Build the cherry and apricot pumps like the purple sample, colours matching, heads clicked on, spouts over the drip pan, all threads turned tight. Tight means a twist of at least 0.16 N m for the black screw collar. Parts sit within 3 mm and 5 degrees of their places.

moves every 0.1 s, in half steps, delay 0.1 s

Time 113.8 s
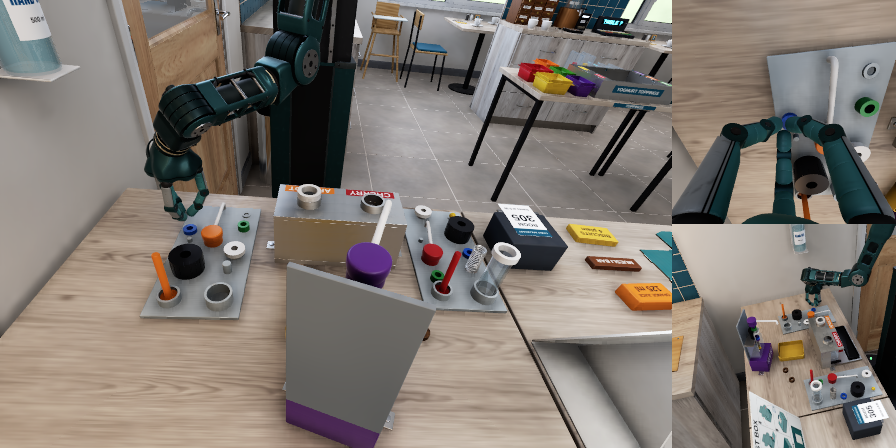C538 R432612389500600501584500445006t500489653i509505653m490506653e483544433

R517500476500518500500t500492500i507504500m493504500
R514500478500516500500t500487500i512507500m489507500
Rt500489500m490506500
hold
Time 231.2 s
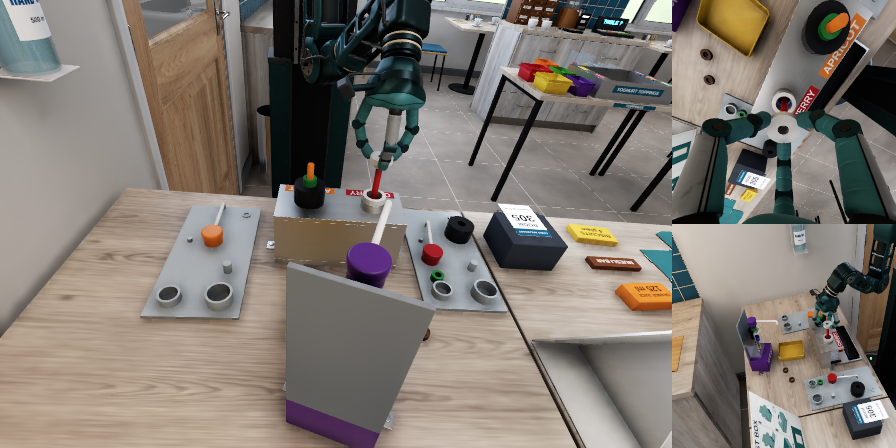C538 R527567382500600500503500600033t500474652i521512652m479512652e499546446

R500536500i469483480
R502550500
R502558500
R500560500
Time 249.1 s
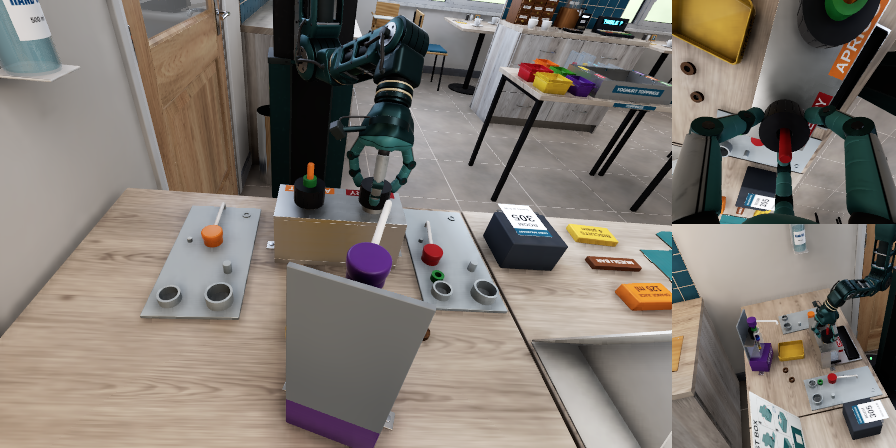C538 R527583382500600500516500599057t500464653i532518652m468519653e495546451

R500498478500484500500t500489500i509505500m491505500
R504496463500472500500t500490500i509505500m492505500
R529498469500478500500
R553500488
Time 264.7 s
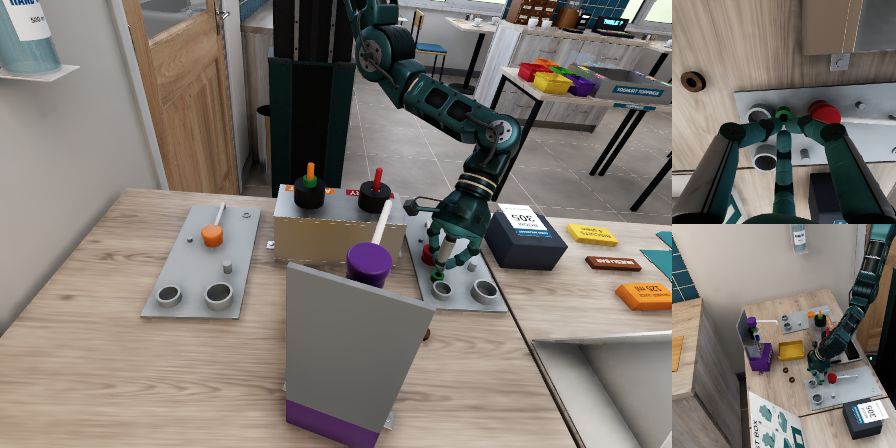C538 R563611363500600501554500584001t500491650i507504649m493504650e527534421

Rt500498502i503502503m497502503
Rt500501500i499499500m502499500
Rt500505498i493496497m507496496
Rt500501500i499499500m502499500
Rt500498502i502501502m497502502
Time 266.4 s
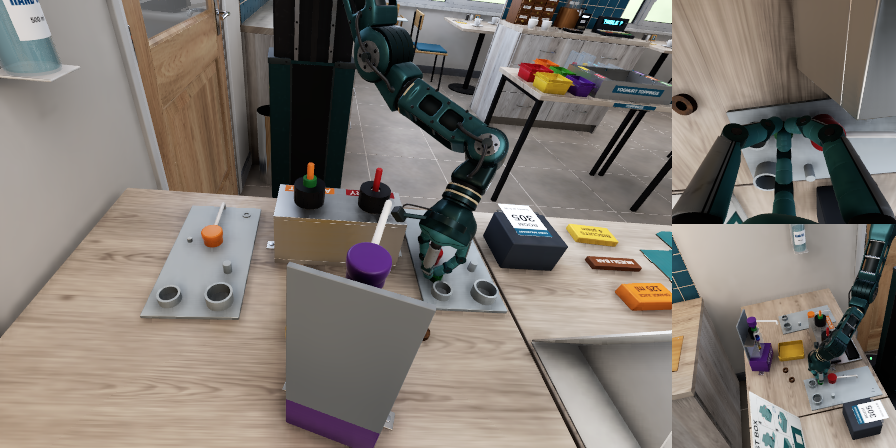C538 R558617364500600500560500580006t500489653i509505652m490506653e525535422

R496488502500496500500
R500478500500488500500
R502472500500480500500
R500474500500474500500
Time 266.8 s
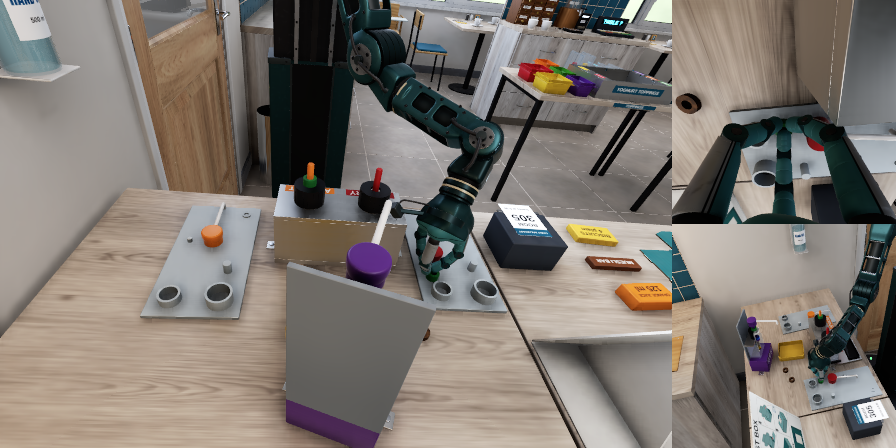C538 R557613364500600500556500583006t500489653i510506652m490506653e523537423

R498482500500476500500
hold
hold
hold
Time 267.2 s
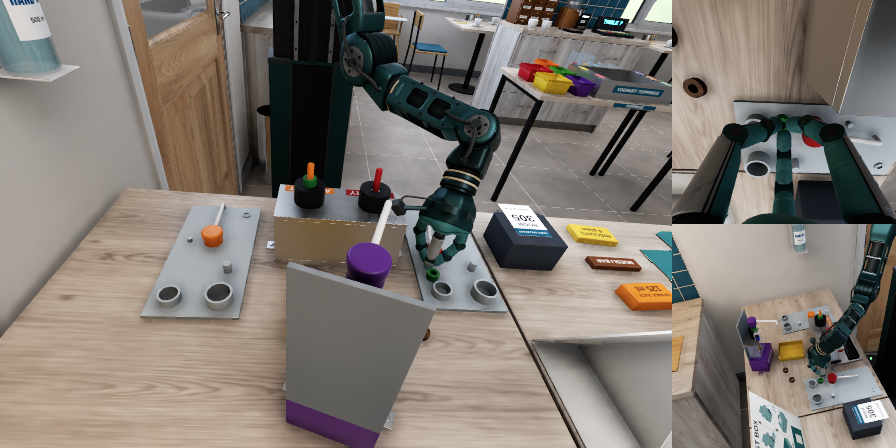C538 R557610364500600500545500589006t500489653i510506652m490506653e520539426

hold
R504500500
R514500498500506500500t500494499i505503500m495503499
R522500498500510500500t500489499i509505500m491505499
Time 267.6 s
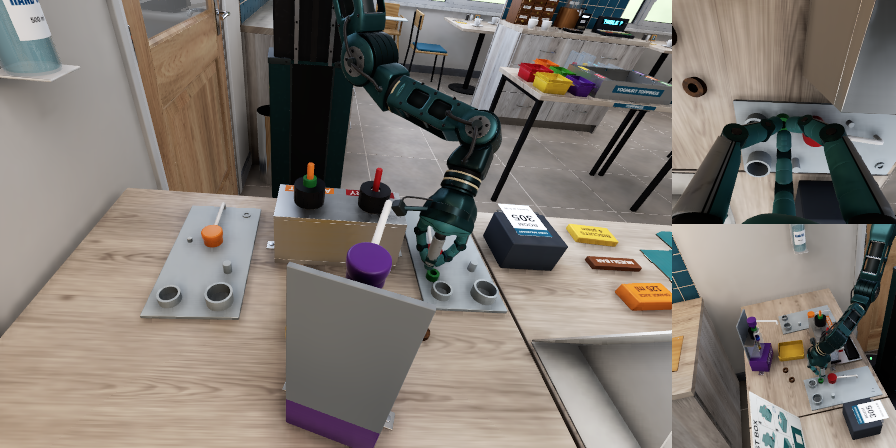C538 R558611364500600500546500589008t500488653i511506652m489506653e521538425

R518500498t500485500i512507500m487507500
hold
hold
hold
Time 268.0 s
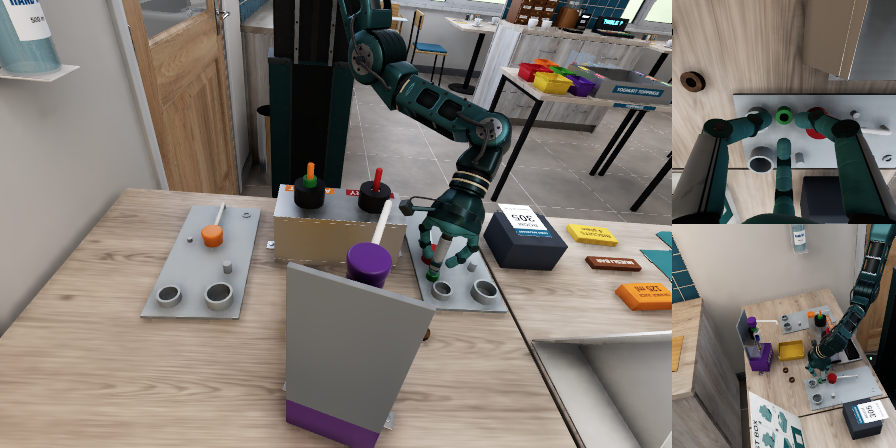C538 R561611364500600500549500587035t500473653i522513652m478513653e523537424

hold
R500500500
R502506500500502500500
R500518500500506500500
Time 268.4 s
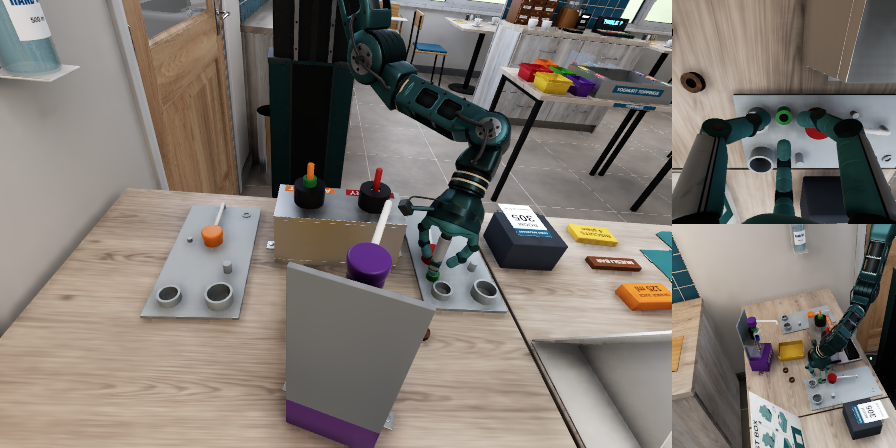C538 R560611364500600500549500587037t500473653i523513652m477513653e523537424

R500530500500508500500
R500540500
R500534500
hold
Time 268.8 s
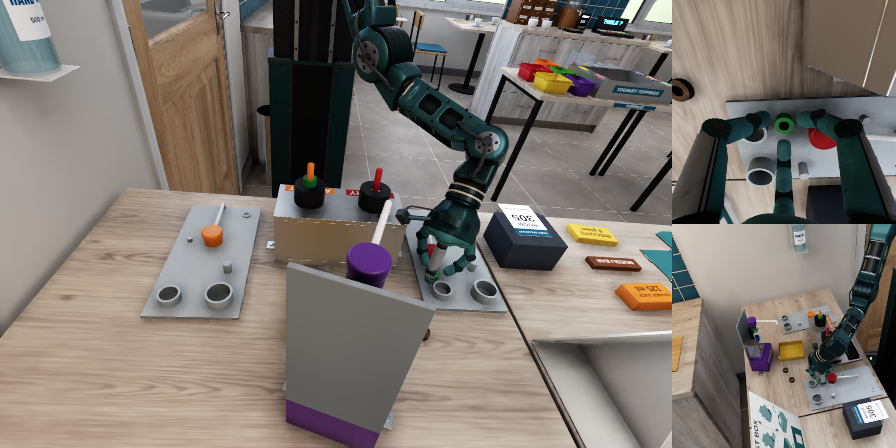C538 R560617364500600501552499585037t500473653i523513652m477513653e526535422

hold
hold
hold
Rt500506500i496498500m505497500
hold
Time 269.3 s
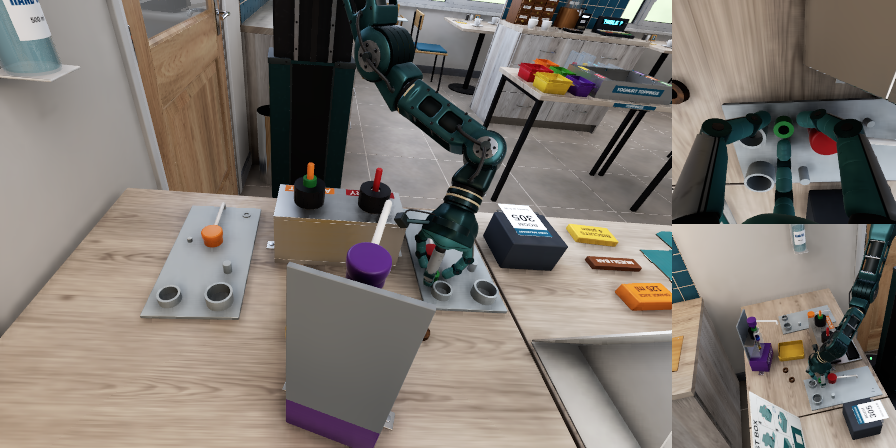C538 R560618364500600500552500585037t500473653i523513652m477513653e526535421

Rt500506500i496498500
Rt500506500i496498500m505497500
Rt500506500i496498500m505497500
Rt500506500i496498500m505497500
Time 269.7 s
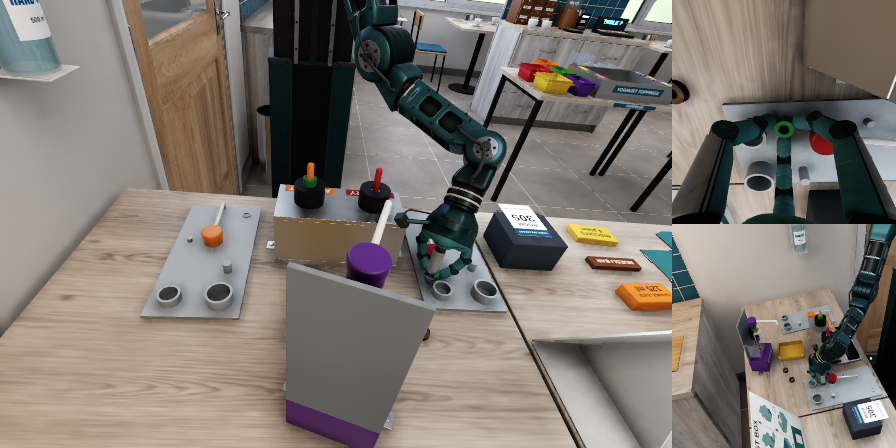C538 R560618364500600500552500585023t500481653i518510652m482510653e526535421

Rt500502499i499500500m502499499
Rt500505497i495497497m506496496
Rt500508496i491495495m510494494
Rt500510495i489494494m512493493
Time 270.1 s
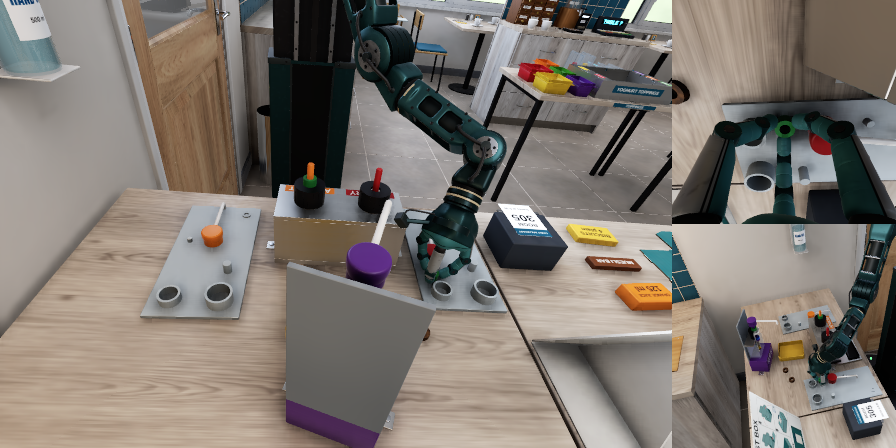C538 R560618364500600501552500585020t500483653i517510652m484509652e526535421

R500488500m512493494
R500466500
R498440500500496500500m511494495
R494418503500492500500
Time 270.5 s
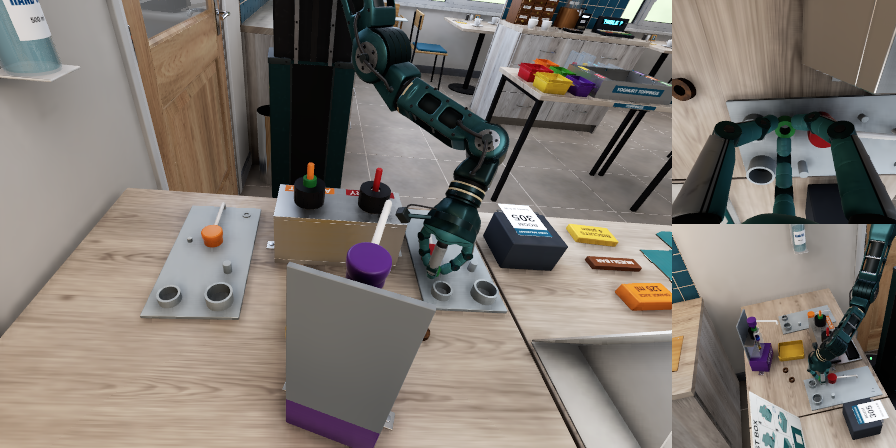C538 R560612364500600500551500586019t500483652i516509652m484509652e524536423

R487406507500490500500
R481402510500490500500
R471404515500488500500
R464406518500486500500
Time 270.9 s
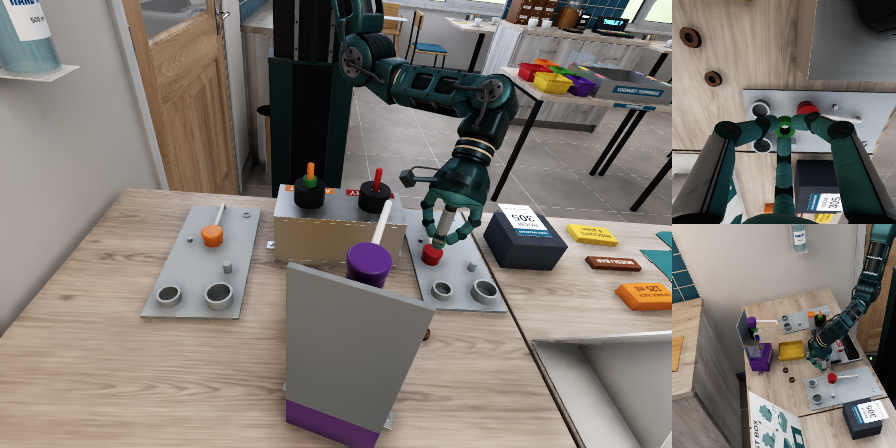C538 R557592366500600500545500589019t500484652i516509652m484509652e518540428

R454412523500486502500
R447416528500488502500
R437424533502488502500
R430434538502488500500
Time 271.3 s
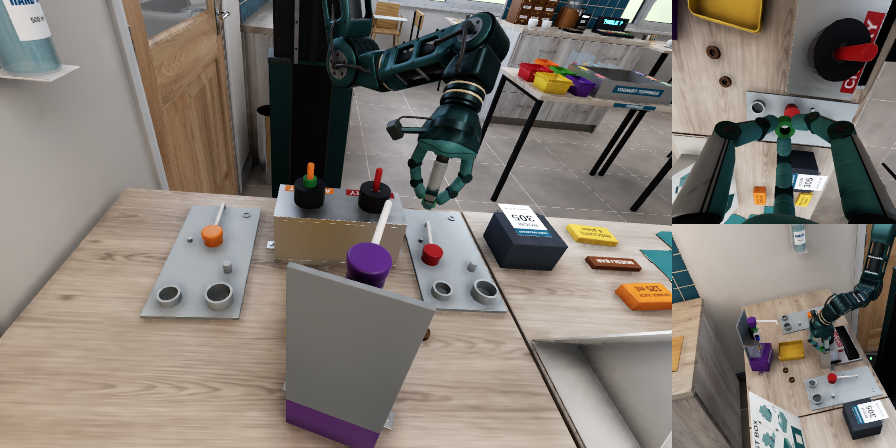C538 R548576371500600499537501593019t500484652i516509652m484509652e513542432

R426446538502490500500
R424456541
R431474536500496502500
R447496528500496502500
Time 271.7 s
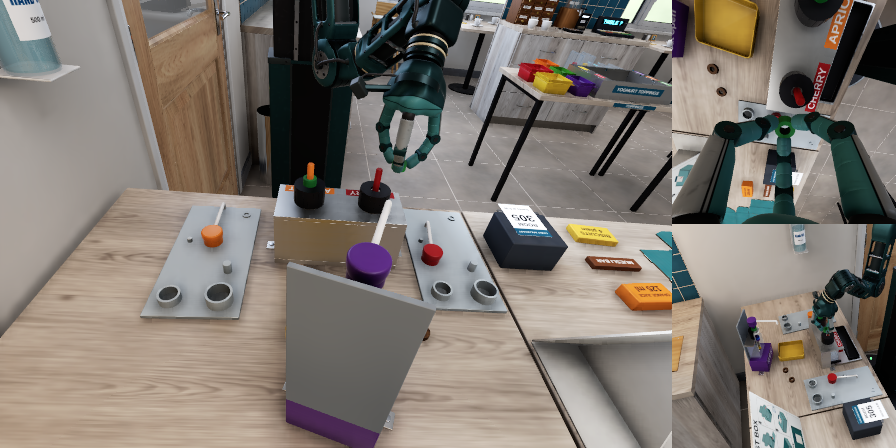C538 R533565379501600500532500595019t500484652i516509652m484509652e506545438

R470508517
R489506505t500506497i493496497m508496496
R498502500m508496496
Rm508496496
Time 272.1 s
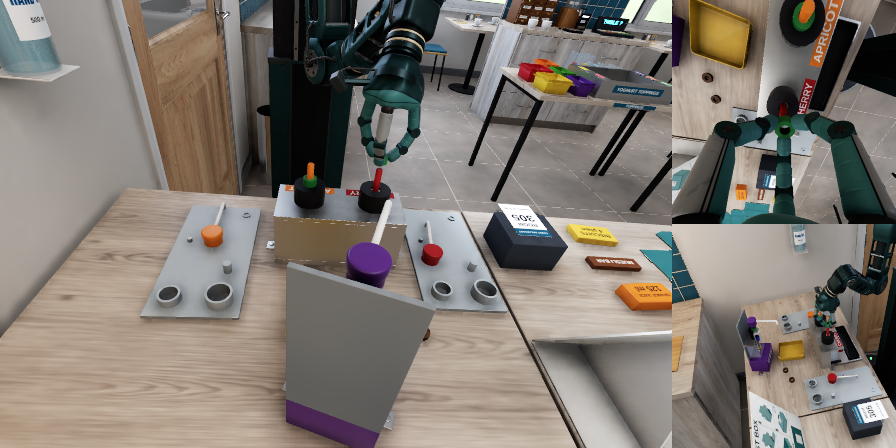C538 R527566382500600500530500595020t500483652i516509652m484509652e501546443

hold
R500504498
R500512498
R500518498
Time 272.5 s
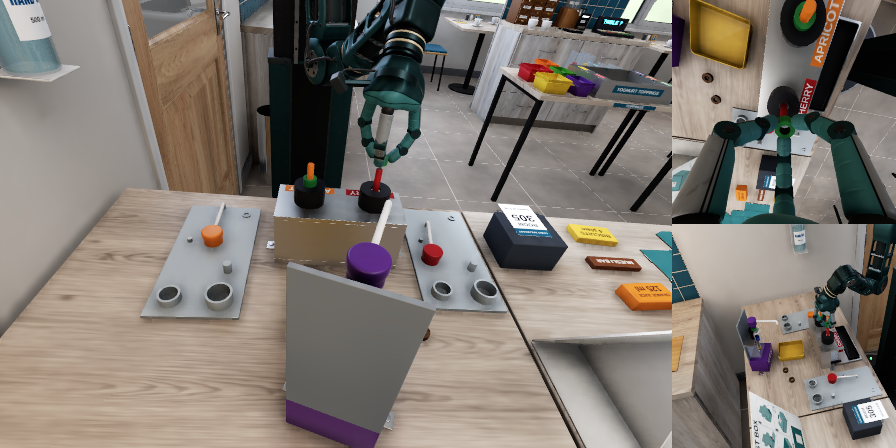C538 R527567382500600500530500595020t500483652i516510652m484509652e501546444

R500520500
R502526500
R502536500
R500544500
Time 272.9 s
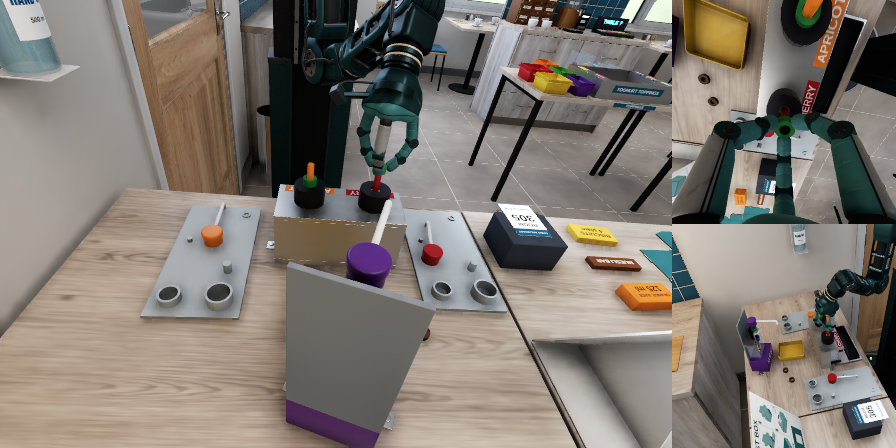C538 R527572382500600500530500595020t500483652i516510652m484509652e500546445

R500546500
R500536500
R500518500
hold
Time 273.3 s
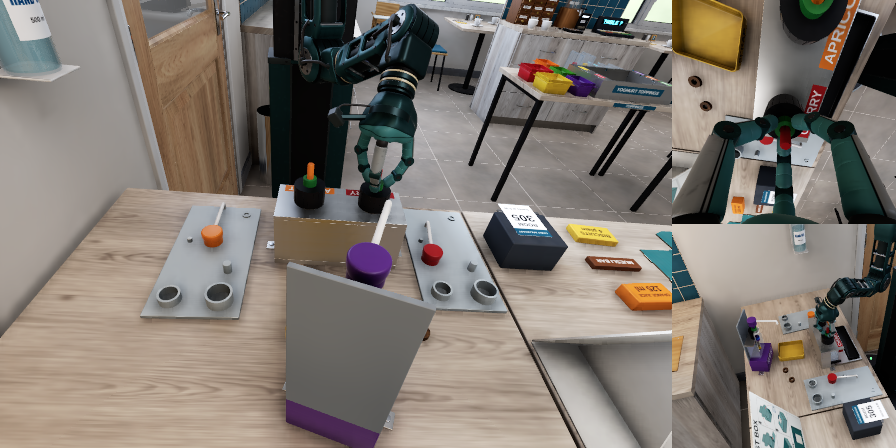C538 R527580382500600500530500595020t500483652i516510652m484509652e497546448

hold
Rt500505498i494497497m506497497
R500502500t500502499i498499499m502499499
Rt500499500i501500500m499500500
Rt500499500i501501500
R500500500t500498500i502501500m499501500
R500496500t500498500i502501500m498501500
R500472500t500493500i505503500m495503500
R506448497500498500500t500488500i510506500m490505500
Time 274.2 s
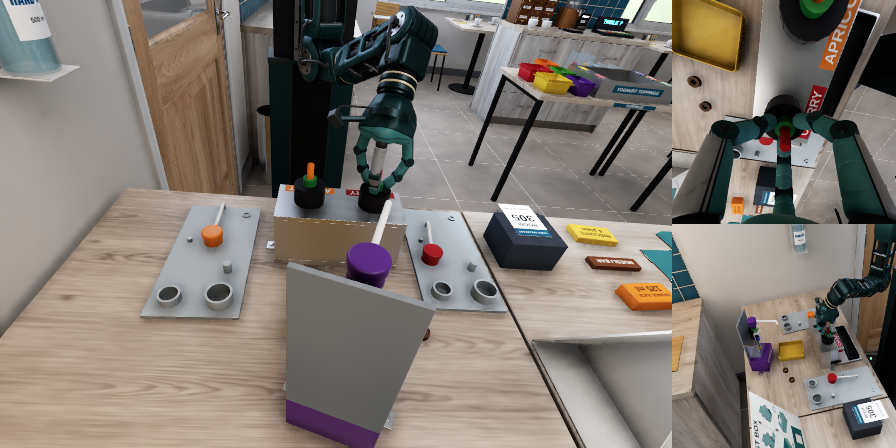C538 R527580382500600500530500595025t500481652i519511652m482510652e497546449

R528438495500492500500t500486500i512507500m489507500
R555446492500484500500i508505500
R583478489500478500500
R599516485500476500500
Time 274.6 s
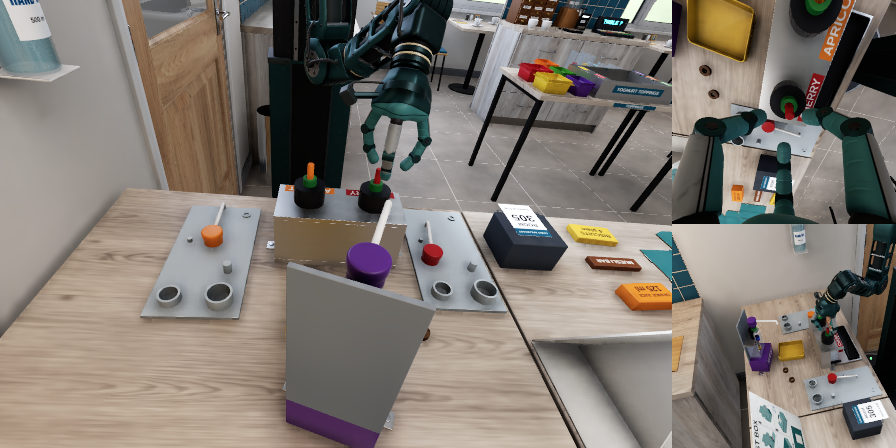C538 R532569381500600500525500597051t500466652i530517652m472516652e502546442

R599548487500476500500
R589566488500480500500
R573584490500486498500
R557596492500490498500
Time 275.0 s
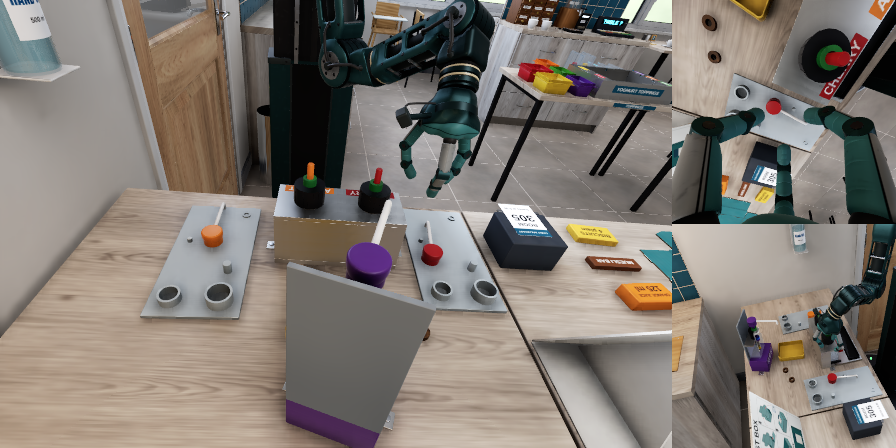C538 R554578378499600500507500600054t500465652i531518652m470517652e511544437

R540606496500492498500
R528606497
R514592498
R506570499
